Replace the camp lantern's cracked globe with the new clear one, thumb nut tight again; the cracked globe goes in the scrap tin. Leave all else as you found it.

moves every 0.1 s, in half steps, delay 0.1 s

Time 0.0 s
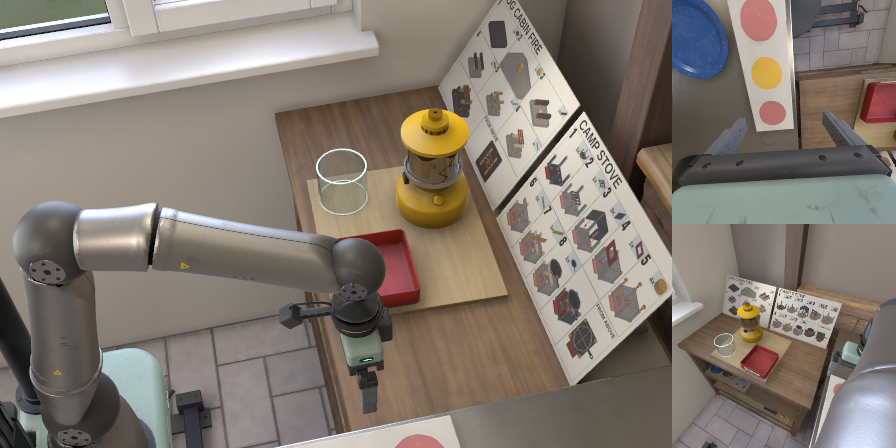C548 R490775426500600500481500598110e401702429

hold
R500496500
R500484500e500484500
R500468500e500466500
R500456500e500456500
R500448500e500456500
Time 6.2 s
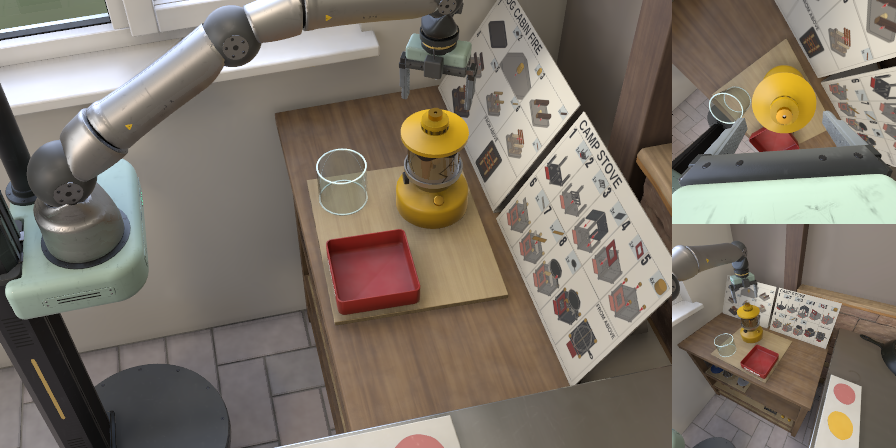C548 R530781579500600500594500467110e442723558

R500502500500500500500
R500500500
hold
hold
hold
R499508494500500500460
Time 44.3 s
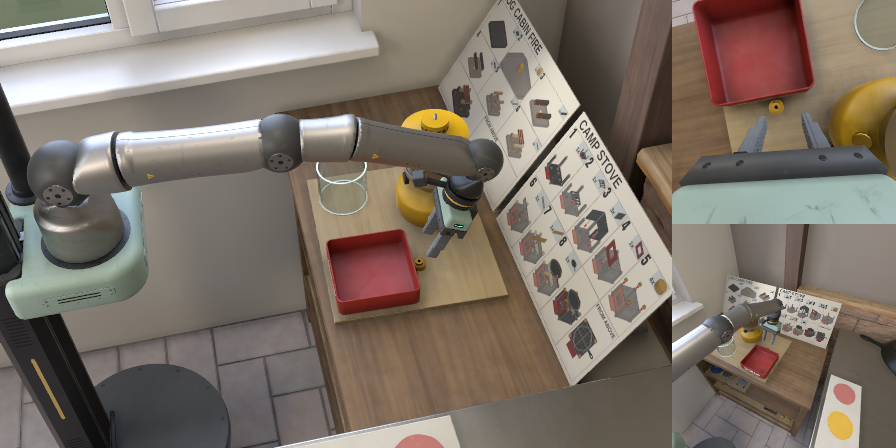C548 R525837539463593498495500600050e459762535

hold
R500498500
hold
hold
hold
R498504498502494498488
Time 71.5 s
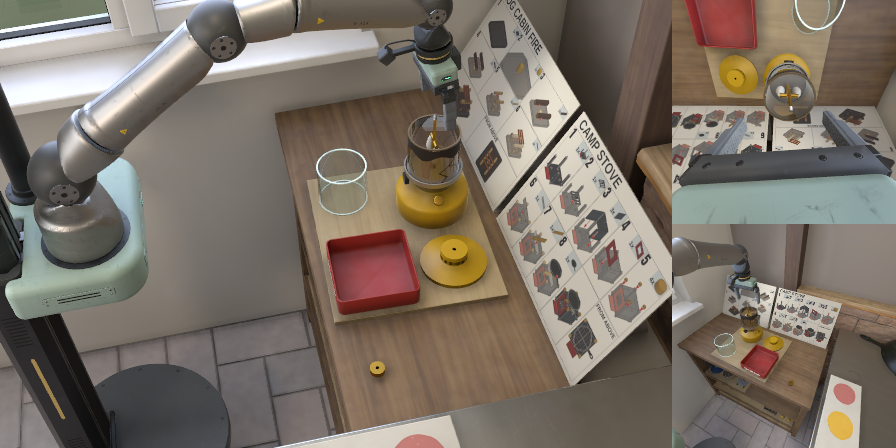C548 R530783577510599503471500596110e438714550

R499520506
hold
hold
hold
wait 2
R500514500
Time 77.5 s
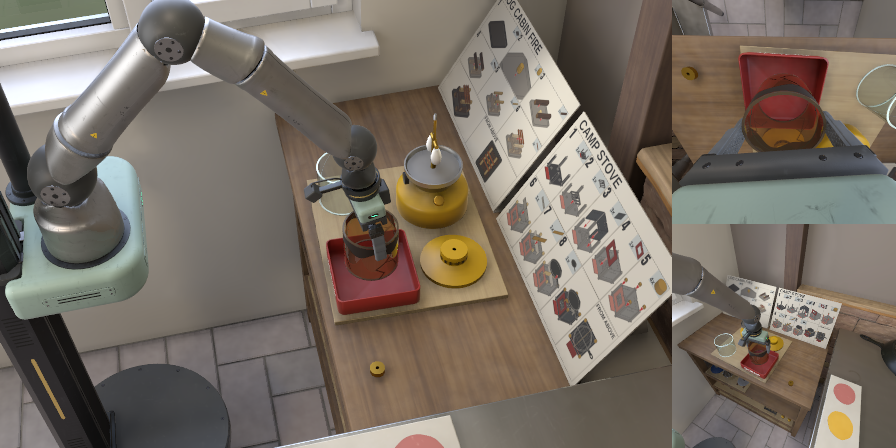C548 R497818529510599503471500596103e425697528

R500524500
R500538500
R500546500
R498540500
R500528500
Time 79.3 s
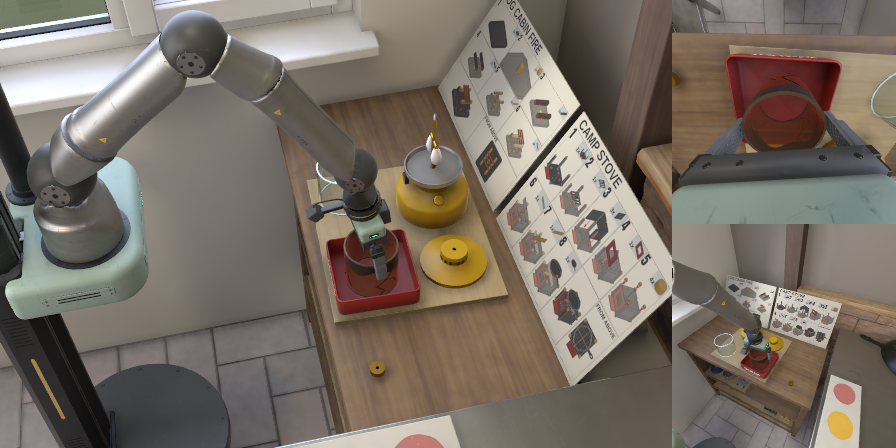C548 R497831529510599503471500596110e432703527

R498446500
R499428504
R496430519
R491446539
R483470571
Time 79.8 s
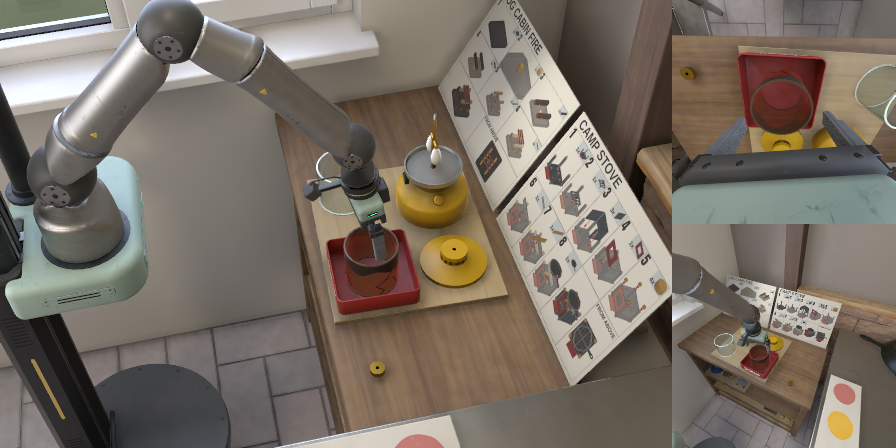C548 R496817531510599503471500596110e424696528

R478488596
R474498612
R474498616
R472498616
R472500616
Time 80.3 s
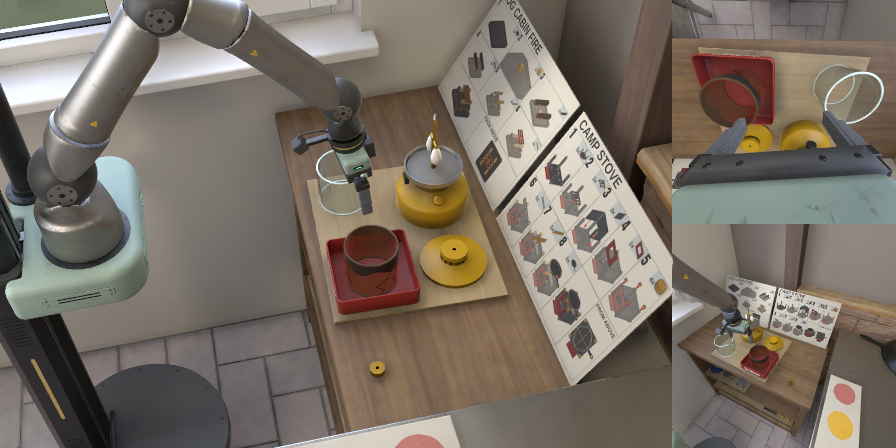C548 R489812560510599503471500596110e418693544

R475500606
R479504591
R484520567
R489536542
R496534519
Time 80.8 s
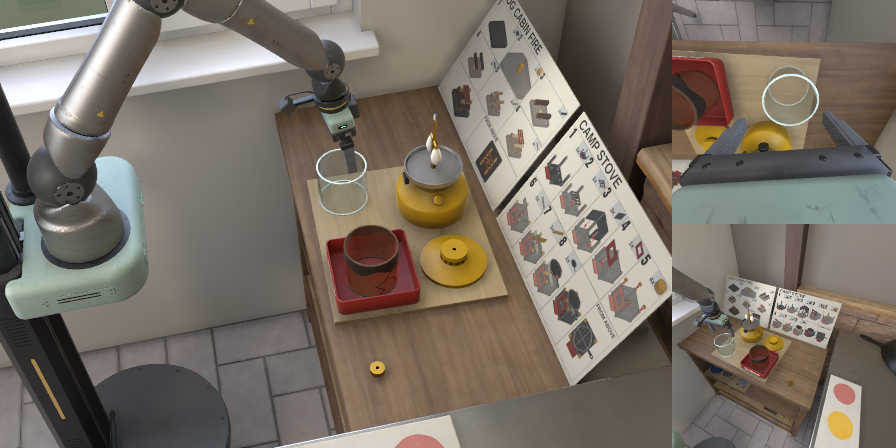C548 R484815584510599503471500596110e418696555

R499522506
R500512500
R500504500
hold
hold
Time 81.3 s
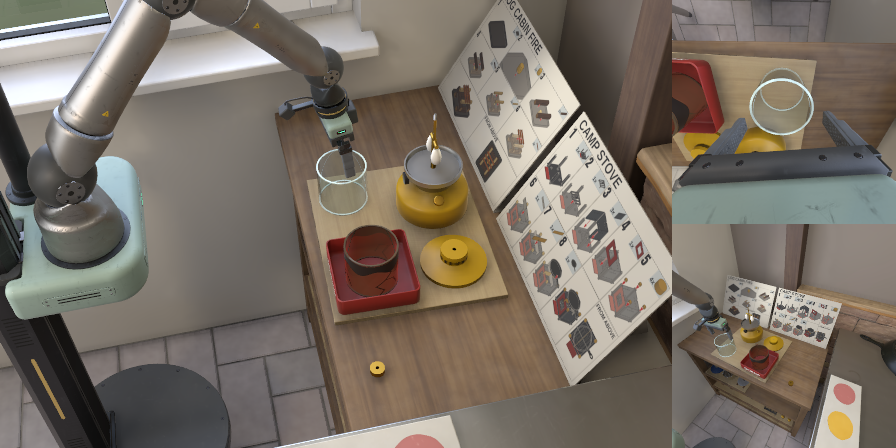C548 R483820586510599503471500596110e419697556

hold
R501510496
R501522494
R499530496
R500534498
R500536500
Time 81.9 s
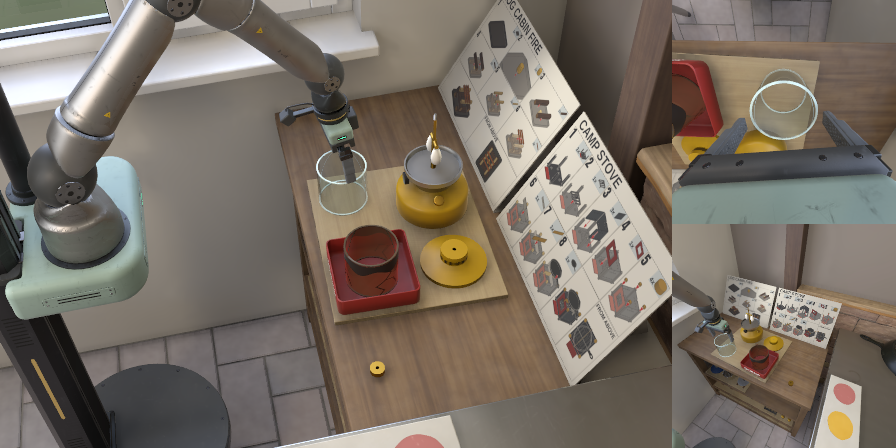C548 R483824585510599503471500596110e421699557

R500536500
R500528500
R500520500
R500510500
hold
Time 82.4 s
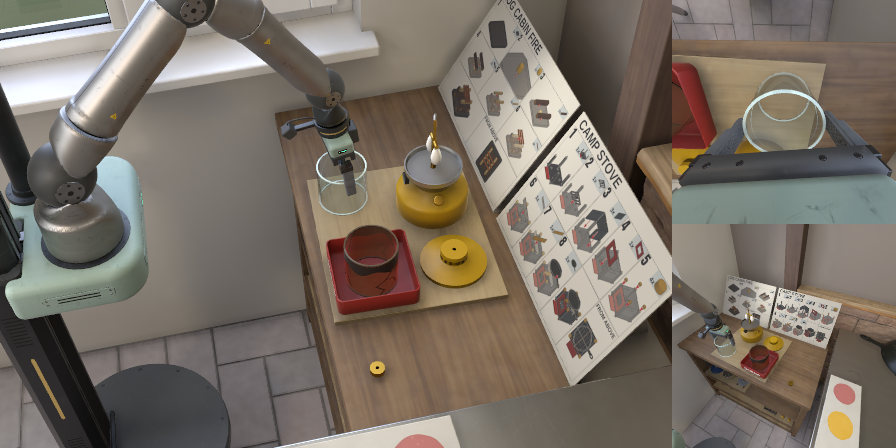C548 R483832585510599503471500596110e426703559

hold
R500500500500500500497
hold
R500500500500500500497
hold
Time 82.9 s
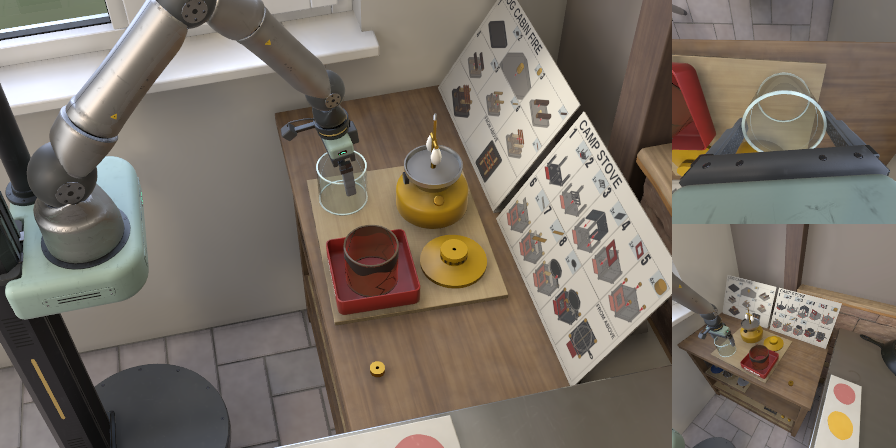C548 R483832585510599503471500596104e426703559

R500500500500500500497
hold
R500500500500500500497
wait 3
R500486500
R500468500
R500438500
R502414500
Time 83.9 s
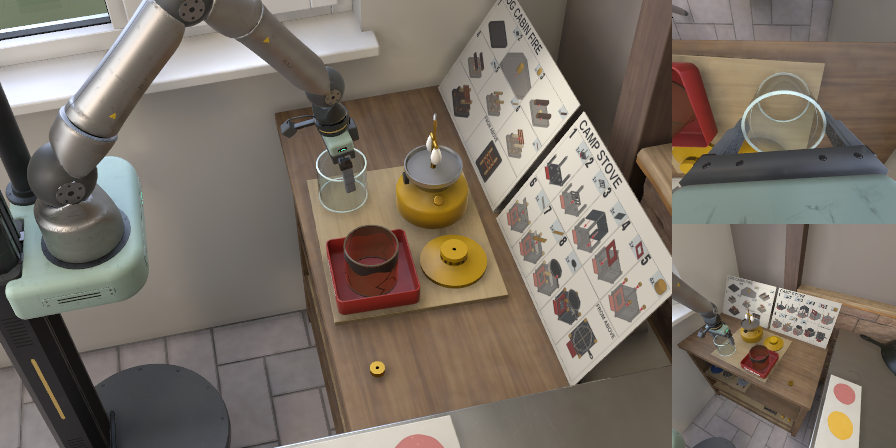C548 R483827585510599503471500596103e422700557

R504398499
R508392499
R514390498
R518392498
R522392497
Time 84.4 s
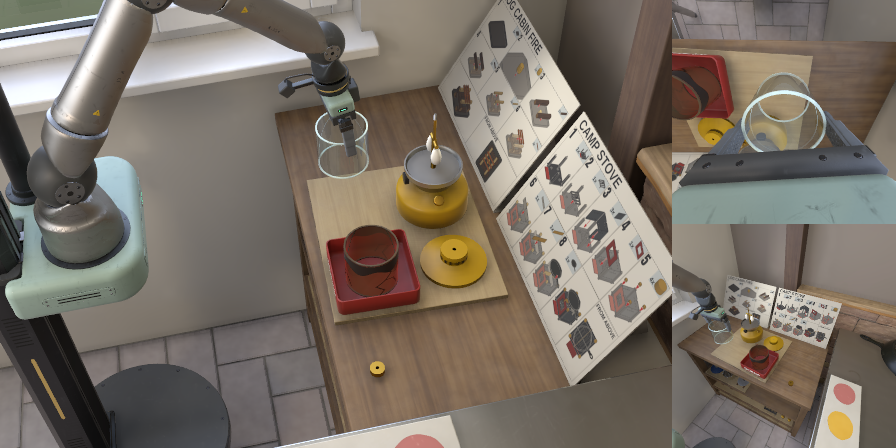C548 R486799584510599503471500596103e410689551

R524394497
R531398494
R543404492
R565422492
R585444489
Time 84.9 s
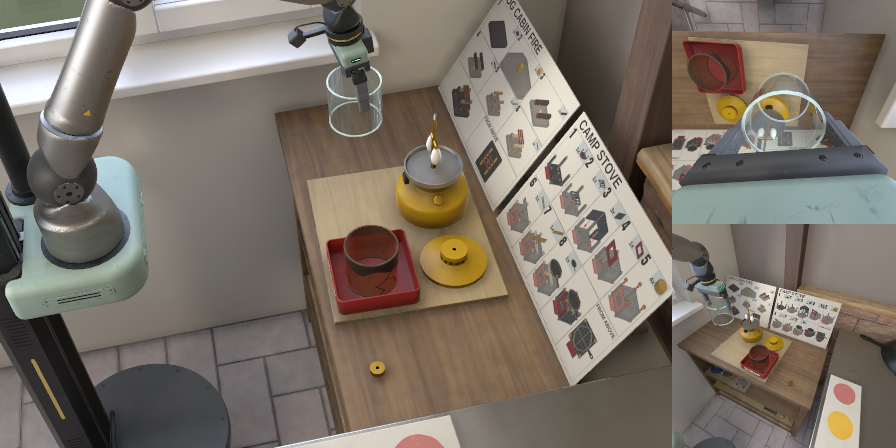C548 R493773583510599503471500596103e408687548

R601472485
R605492485
R601504485
R591510486
R569520489
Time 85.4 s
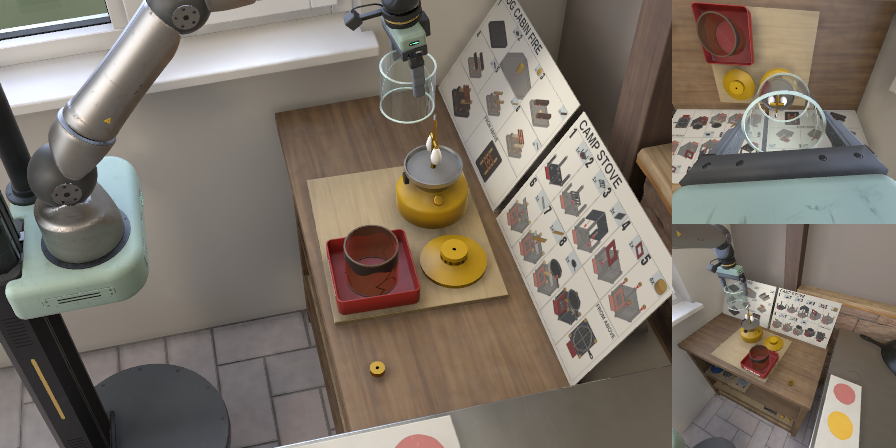C548 R519766579510599503471500596103e427702550

R544530494
R522528497
R508522499
hold
hold
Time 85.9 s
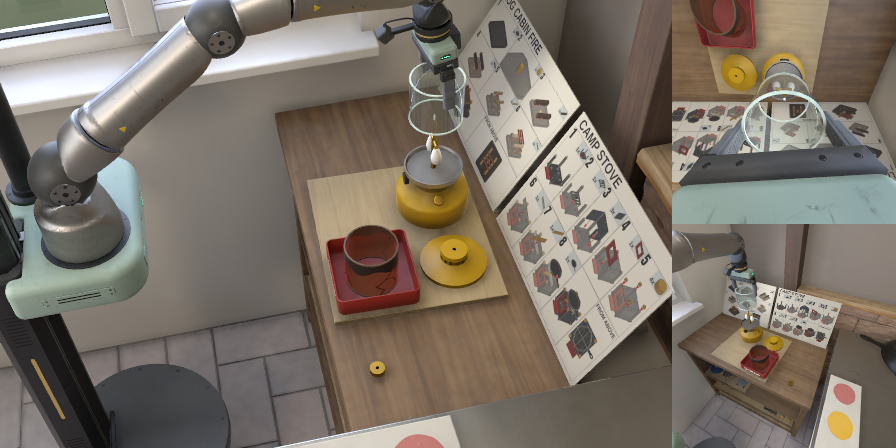C548 R530772578510599503471500596103e437713551

hold
hold
R500500500
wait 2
R500514500
R500532500
R500558500
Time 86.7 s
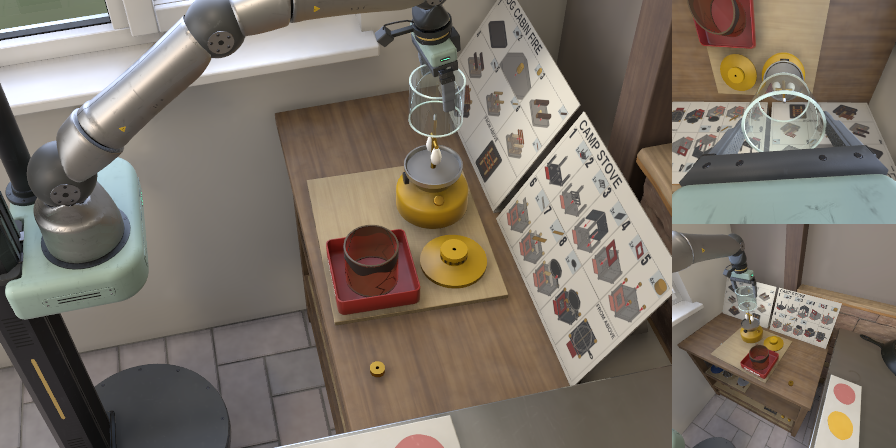C548 R530774578510599503471500596103e437713551

R500576500
R500586500
R500582500
R500568500
R500554500
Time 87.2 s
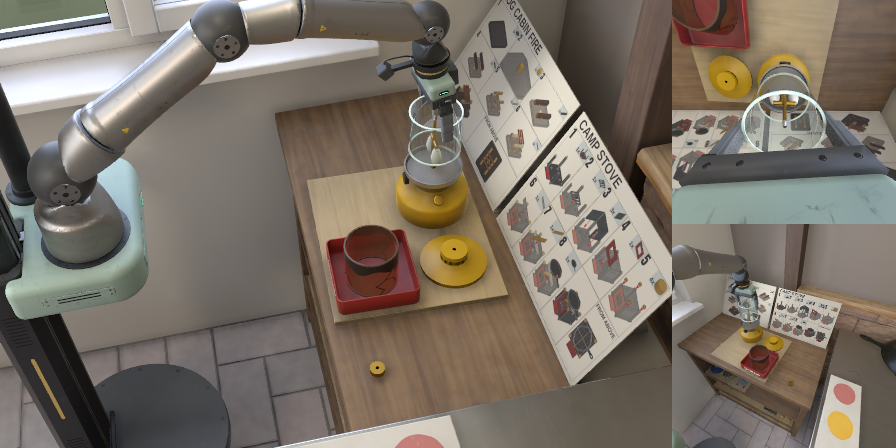C548 R530796578510599503471500596103e440717552

R500536500
R498526500
R500520500
R500516500
hold
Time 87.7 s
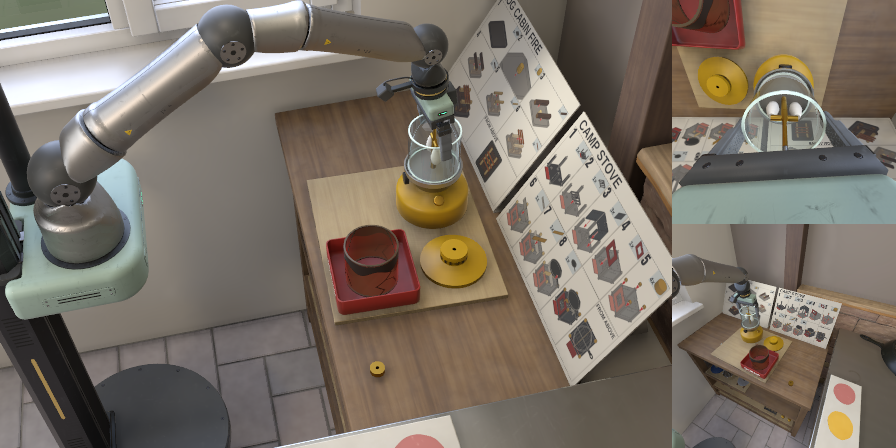C548 R530804578510599503471500596103e441719552

hold
R500500500
hold
R500502500500500500507
hold
R500498500
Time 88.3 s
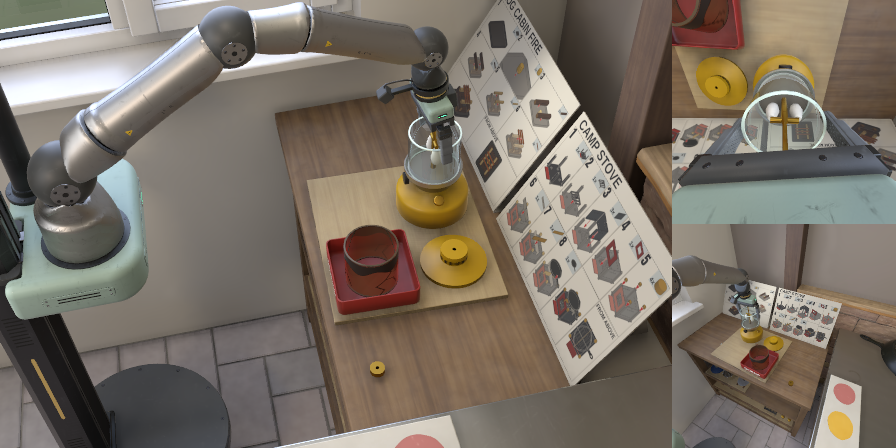C548 R530806578510599503471500596110e441719552

R500484500
R500468500
R500444500
R500424500
R501418494
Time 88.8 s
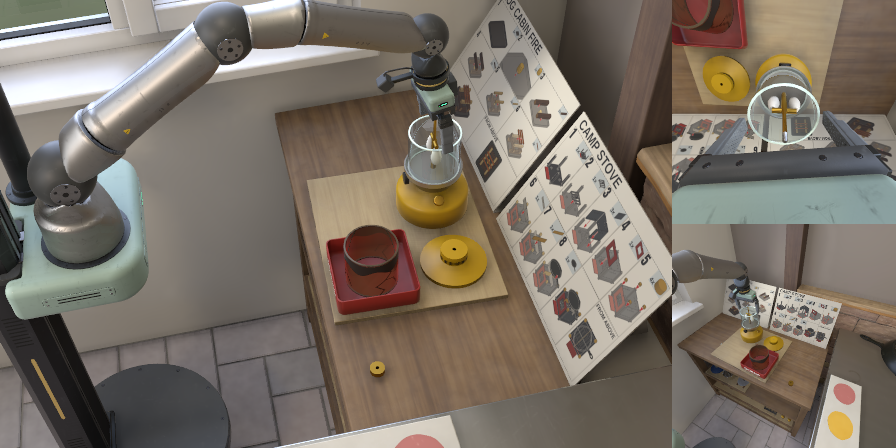C548 R530796578510599503471500596110e440717552

R502428484
R507454459498500502500
R512478432499500504500
R518496405499500506500
R520506391499500506500
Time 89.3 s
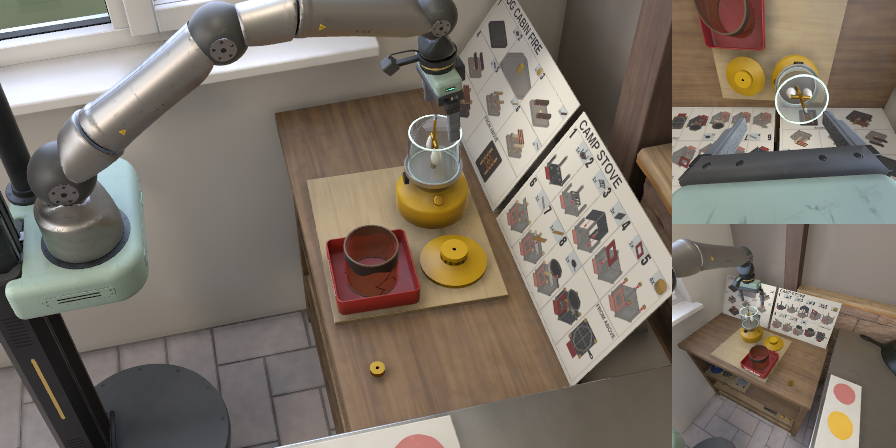C548 R532783567508600502471500596110e439714547

R518520391499500506500
R516538401499500506497
R512568424497500506500
R509594446497500506497
R506612467
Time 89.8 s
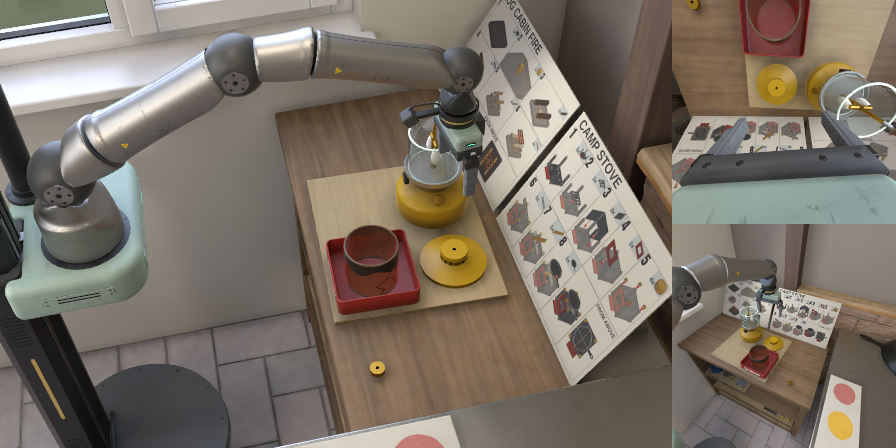C548 R537797540501600501471500596104e447723535

R503616479498500502497
R501610490
R501604496500500500497
R500584500
R500564500500500500497
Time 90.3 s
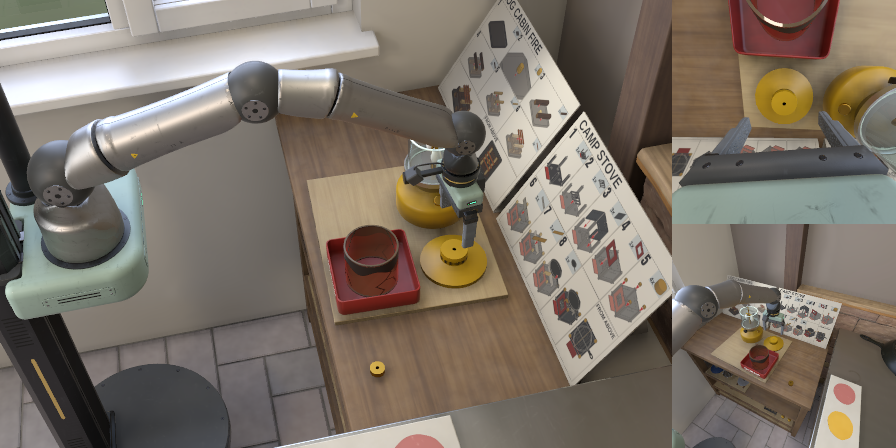C548 R537824537500600500471500596098e452733534

R500544502
R500526500500500500497
R500510500
R500502500500500500497
hold
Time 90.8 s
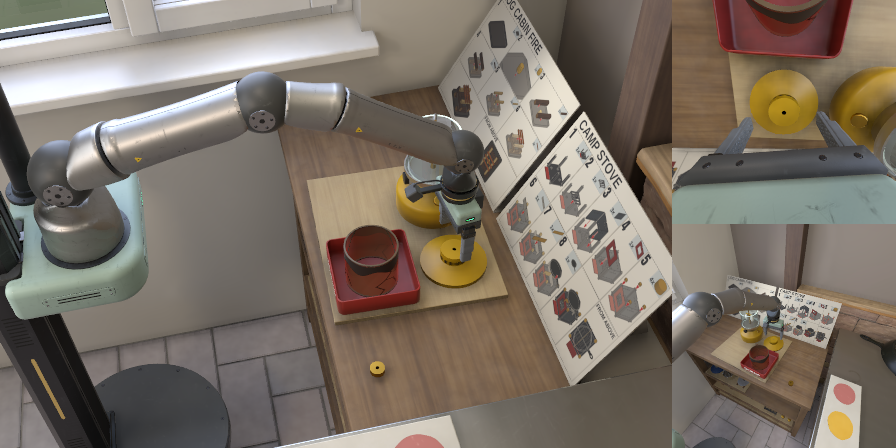C548 R537833537500600500471500596089e454739534

R500500500500500500497
hold
R500500500500500500497
hold
R500500500500500500497
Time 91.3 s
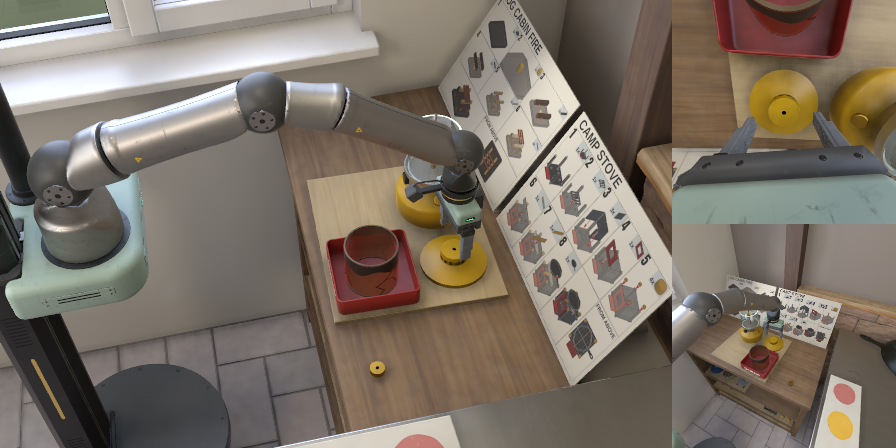C548 R537833537500600500471500596083e454739534

hold
R500502500500500500496
R500512500
R500526500
R500538500
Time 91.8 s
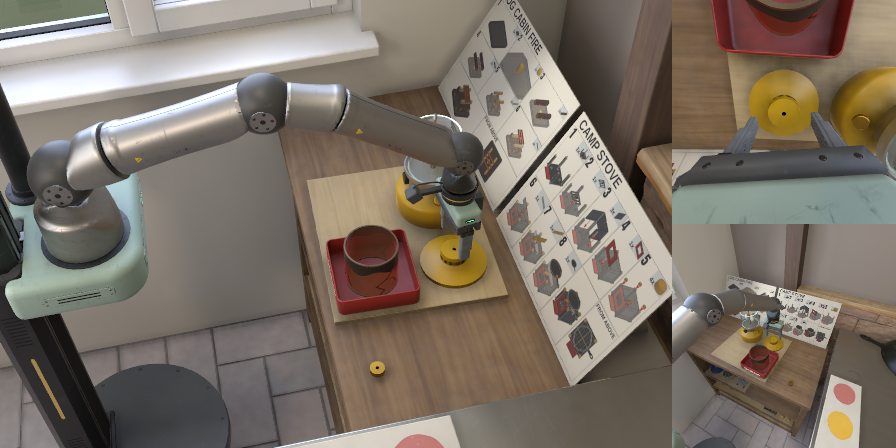C548 R537835537500600500471500596076e454739534

R500542500
R500532500
R500522500
R500510500
R500504500
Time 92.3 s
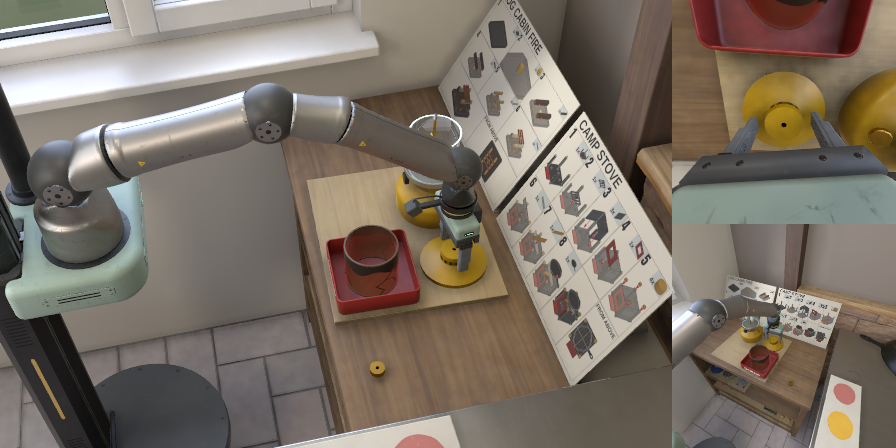C548 R537843537500600500471500596076e456745534

hold
R500500500500500500471
hold
hold
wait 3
R500486500500500500490
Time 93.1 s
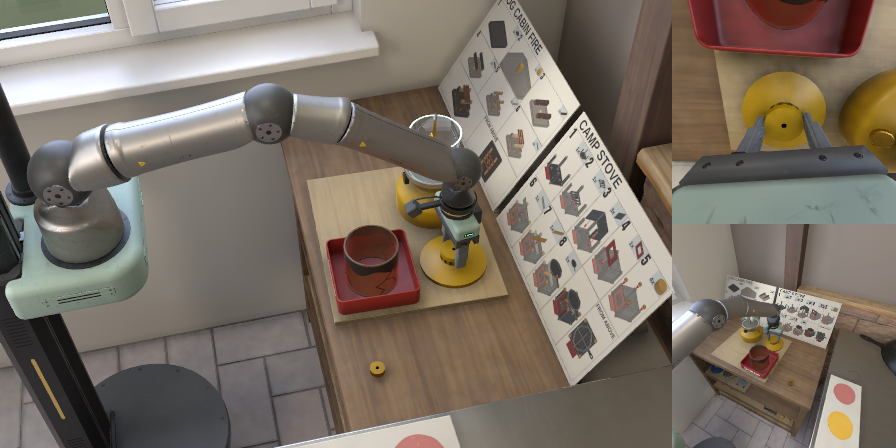C548 R537843537500600500471500596053e456745534

R500468500
R500440500
R500416500
R500398500
R500392500
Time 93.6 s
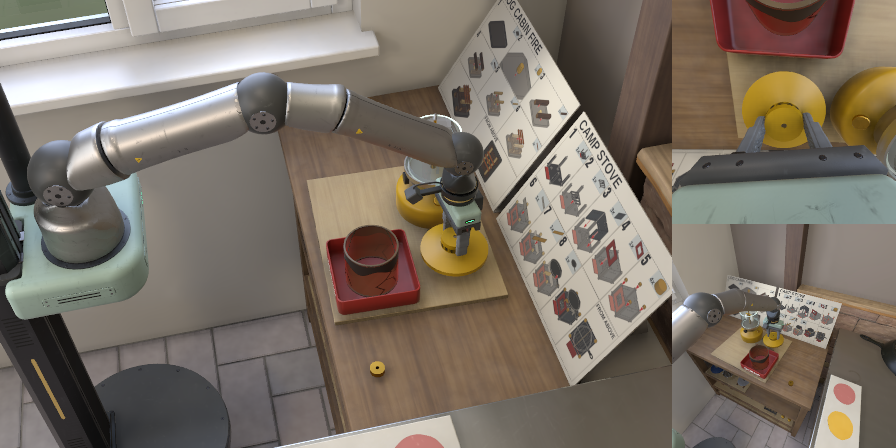C548 R537828537500600500471500596053e452735534

R500392500
R500394502
R499392508
R496394517
R494398531
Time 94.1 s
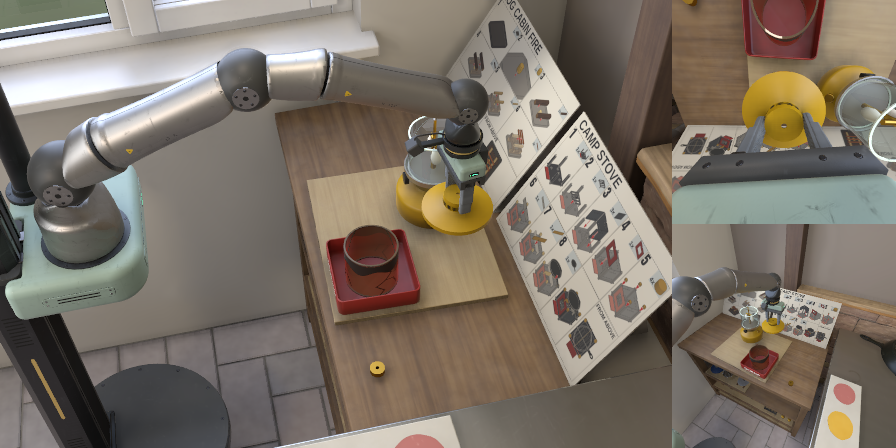C548 R537799538500600500471500596053e447724534

R492406545
R488424566
R484444583
R482472597
R483492601
